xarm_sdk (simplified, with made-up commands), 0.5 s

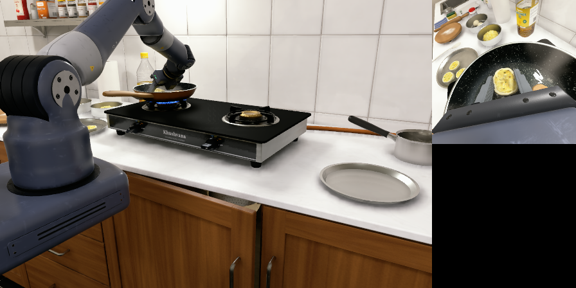R 697 364 1015, 15 79 -60, 98 -19 1, 45. Base. Camera -238 -602 1242, 76 56 -33, 58 -81 -1
arm.set_servo_cartesian([697.5, 364.3, 1015.2, 179.1, -53.2, 80.0])
arm.set_gripper_position(350)
base.move(0.0, 0.0, 0.0)

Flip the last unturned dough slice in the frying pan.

arm.set_servo_cartesian([698.4, 367.5, 1051.1, 149.3, -44.1, 119.5])
arm.set_gripper_position(346)
base.move(0.0, 0.1, 0.0)
